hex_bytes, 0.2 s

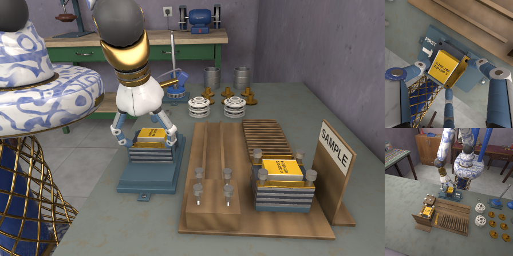R -102 267 485, 3 95 31, -9 32 -94, 84, tips 0 -49 147, 43 25 146, -43 25 146. Base. Camera 355, -2 47 88, 100 3 0

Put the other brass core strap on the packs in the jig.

7FF7EA7FF800800800694800800800800800800800800800800800800
